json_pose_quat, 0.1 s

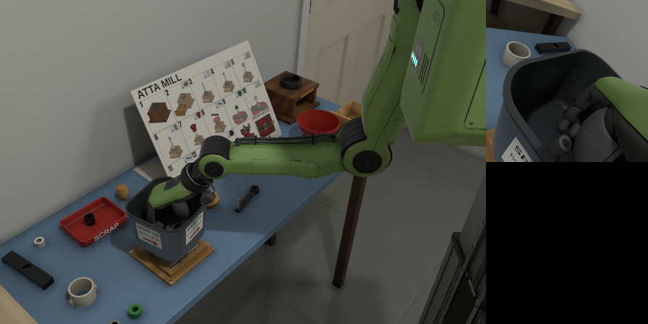R 521 -174 79, 0 0 -100, 100 -5 0, 29, tips 15 25 124, 24 69 126, 6 69 125, -10 41 63. Base. Camera 319 590 861, 4 -79 -61, -100 -7 2
{"arm": {"position": [0.521, -0.174, 0.079], "rotation": [0.000, 0.725, 0.689, 0.001], "gripper": 0.029, "thumb": [0.015, 0.025, 0.124], "index": [0.024, 0.069, 0.126], "middle": [0.006, 0.069, 0.125], "ring": [-0.010, 0.041, 0.063]}, "base": [0.000, 0.000, 0.000]}

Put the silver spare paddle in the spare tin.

{"arm": {"ring": [-0.010, 0.041, 0.065]}}
